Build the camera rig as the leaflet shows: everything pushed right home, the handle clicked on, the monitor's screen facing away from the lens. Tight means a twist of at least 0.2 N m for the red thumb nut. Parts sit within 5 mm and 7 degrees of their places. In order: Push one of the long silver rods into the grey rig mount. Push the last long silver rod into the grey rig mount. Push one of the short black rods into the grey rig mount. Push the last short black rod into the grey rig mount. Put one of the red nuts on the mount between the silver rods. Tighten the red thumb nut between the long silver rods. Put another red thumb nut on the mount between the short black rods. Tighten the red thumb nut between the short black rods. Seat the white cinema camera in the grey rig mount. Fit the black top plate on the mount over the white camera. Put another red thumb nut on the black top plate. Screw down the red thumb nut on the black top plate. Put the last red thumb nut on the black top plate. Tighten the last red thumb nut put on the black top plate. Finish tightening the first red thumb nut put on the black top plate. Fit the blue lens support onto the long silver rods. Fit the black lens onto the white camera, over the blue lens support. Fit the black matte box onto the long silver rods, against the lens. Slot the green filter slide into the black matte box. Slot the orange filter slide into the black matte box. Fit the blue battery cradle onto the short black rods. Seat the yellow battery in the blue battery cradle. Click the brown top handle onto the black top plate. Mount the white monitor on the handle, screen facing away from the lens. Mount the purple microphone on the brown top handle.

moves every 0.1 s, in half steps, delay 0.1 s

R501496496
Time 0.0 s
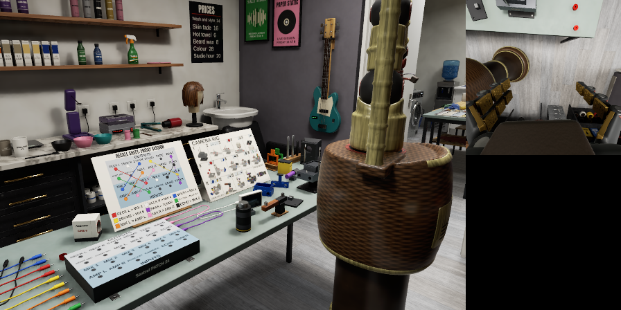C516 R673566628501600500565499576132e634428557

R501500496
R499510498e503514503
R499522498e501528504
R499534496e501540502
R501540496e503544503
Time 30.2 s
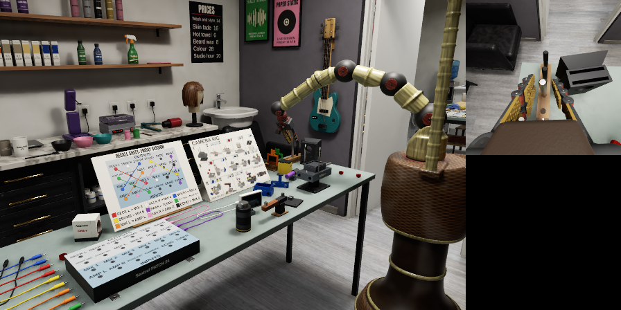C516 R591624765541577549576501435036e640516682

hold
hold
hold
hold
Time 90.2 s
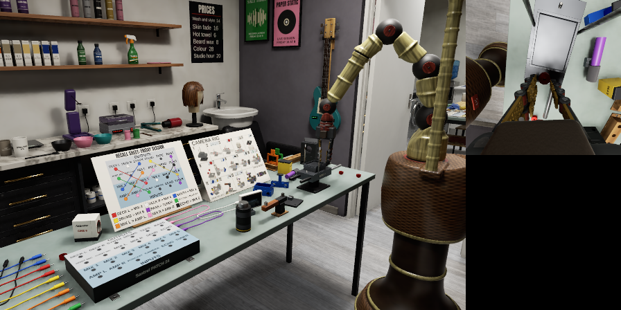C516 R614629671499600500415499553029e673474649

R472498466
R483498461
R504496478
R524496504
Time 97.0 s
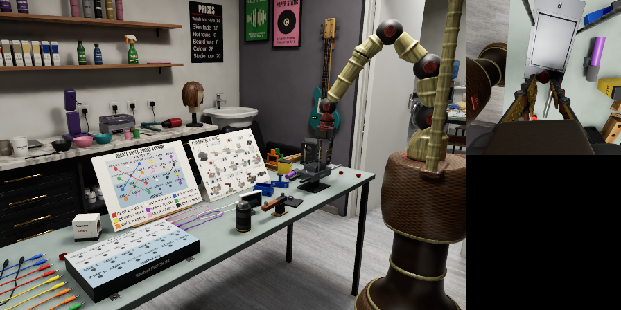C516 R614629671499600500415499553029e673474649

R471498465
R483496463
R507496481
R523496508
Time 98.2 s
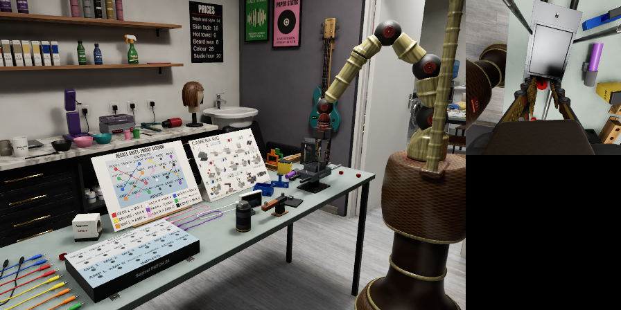C516 R610629667500600500415500553029e671475647

R527494530
R516496535
R501496527
R480496495
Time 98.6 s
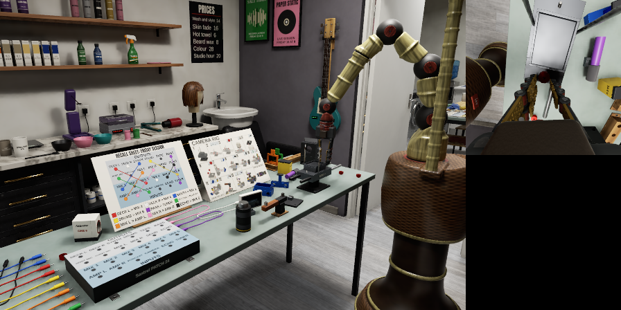C516 R614629671499600500415499553029e674474649

R473498464
R483496463
R505496482
R525496507
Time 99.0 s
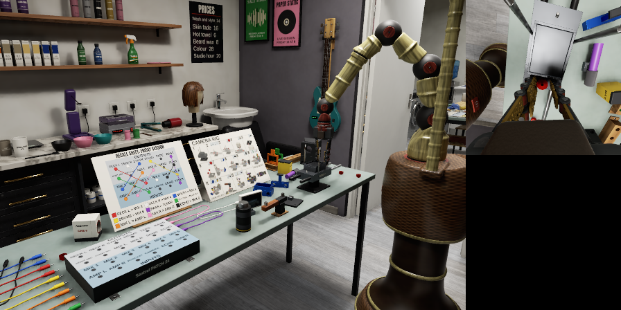C516 R610629667499600500415499553029e671475647

R527496528
R516496535
R501498527
R480496495
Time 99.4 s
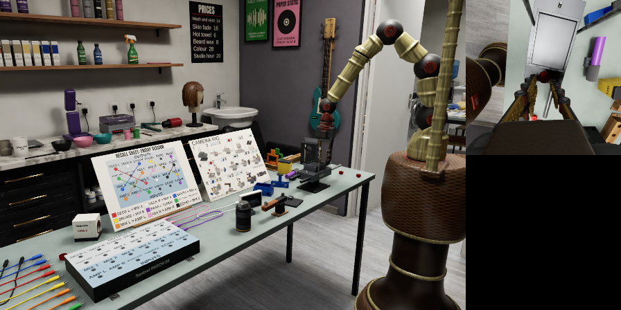C516 R614629671499600500415499553029e674474649

R471498465
R483496463
R505496482
R525496507
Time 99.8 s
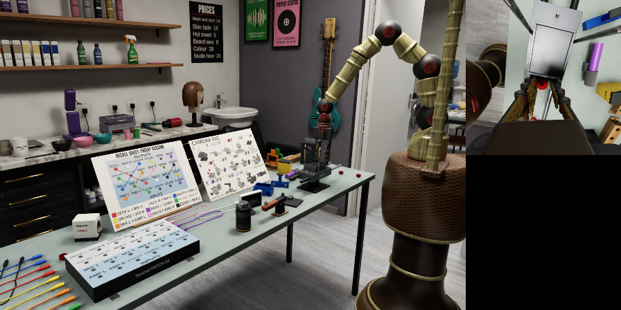C516 R610629667499600500415500553029e671475647

R527494528
R516496535
R499496527
R480496495
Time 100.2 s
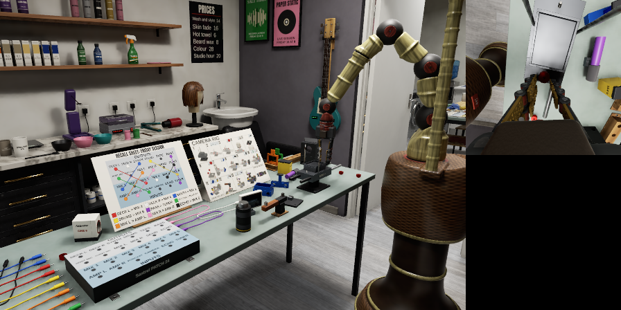C516 R614629671499600500415499553029e674474649

R471496465
R483496463
R505496480
R523496506
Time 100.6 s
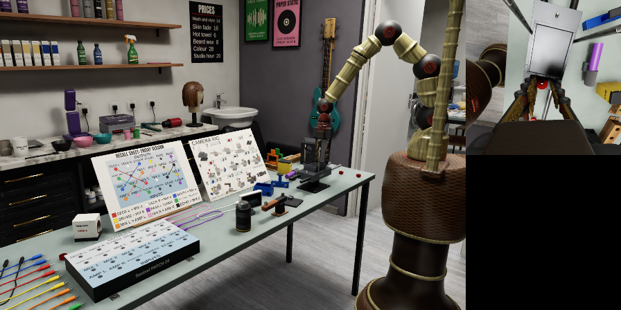C516 R611629667500600500415500553029e671475647

R527496528
R518498534
R502498529
R480496495
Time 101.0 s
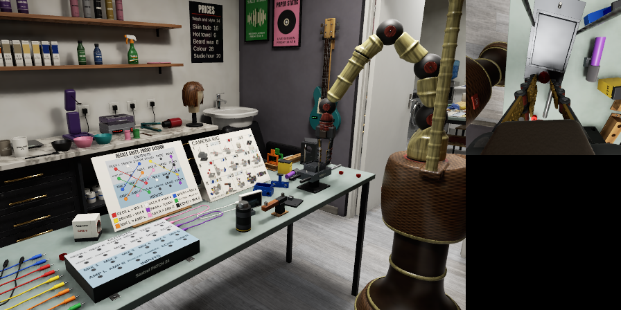C516 R614629671499600500415499553029e674475649

R472496466
R481496464
R503496480
R522496504e505492505
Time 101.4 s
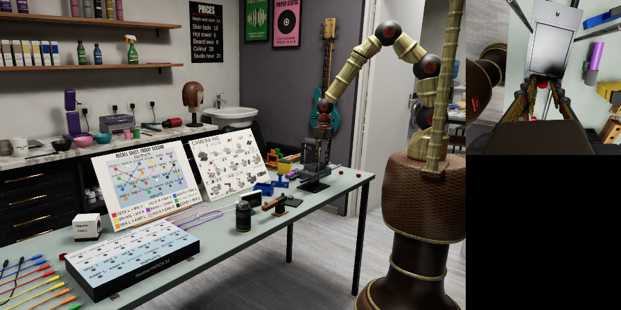C516 R610629667500600500415500553029e671475647

R528494525501498502500
R518498520500486500500
R504502505500472500500
R493502496500464500500
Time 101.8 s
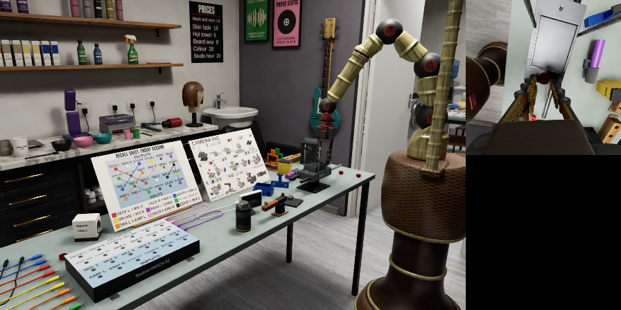C516 R613629670499600500413499549030e673474648

R489502491499464498500
R492500494499478498500
hold
hold
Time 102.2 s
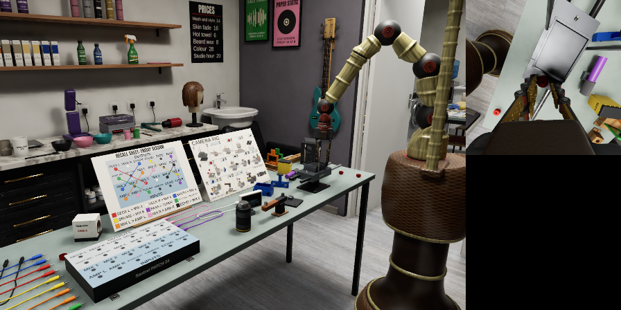C516 R611630669500600500404500529029e671475648

R504496501501500502500
hold
hold
R502496499500500500486
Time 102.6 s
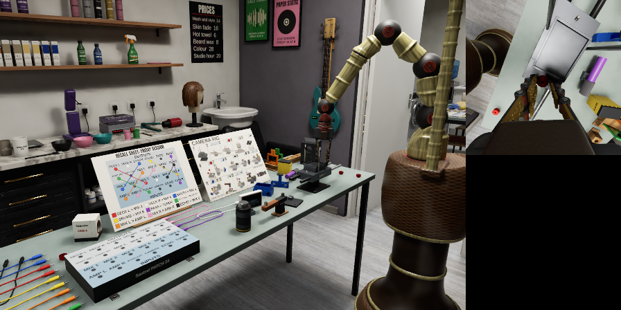C516 R612629669499600500404499528029e671475648

hold
hold
hold
hold
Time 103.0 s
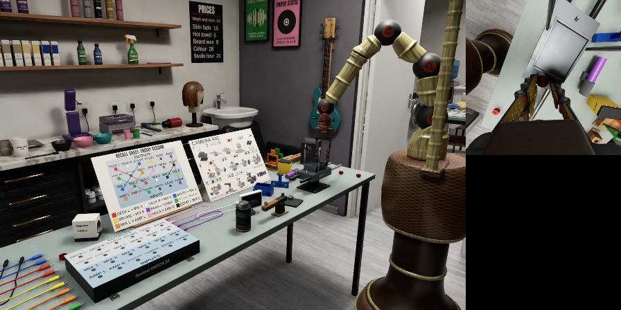C516 R611629669499600500404499528029e671475648

hold
hold
hold
hold
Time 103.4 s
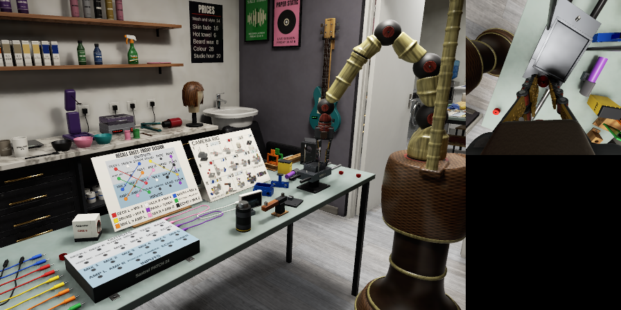C516 R612629669499600500404499528023e671475648

hold
R501496502500502500500
R502496501500512500500
R502496501501524502500
R502496501501530502500
